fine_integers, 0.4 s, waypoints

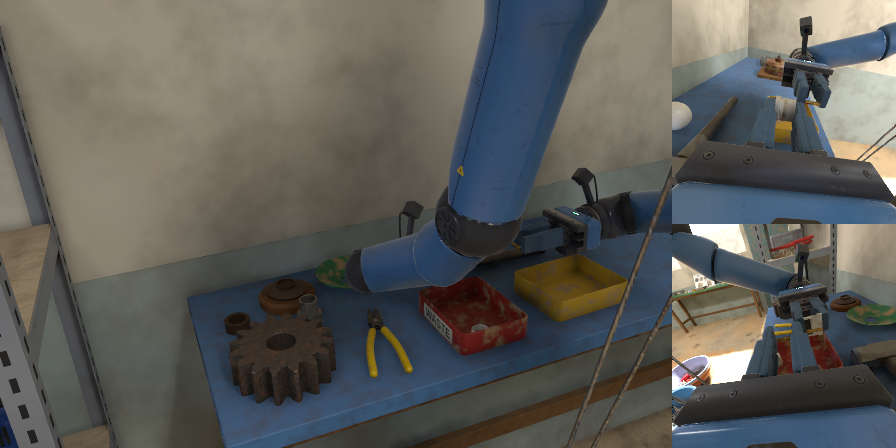R 388 -5 148, 3 100 -4, 100 -3 -3, 21. L 430 45 136, -1 -100 0, -100 1 0, 23. Base. Camera -359 586 595, 87 -30 -40, -35 -93 -7
38798,-482,14777,-12680,-12022,-11909,2085,42969,4521,13622,12059,-12129,12027,2314,0,0,0

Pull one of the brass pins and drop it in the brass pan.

38990,-4467,12709,-15555,-15005,-9813,0,42921,4526,13631,12057,-12131,12024,53,2,7,1
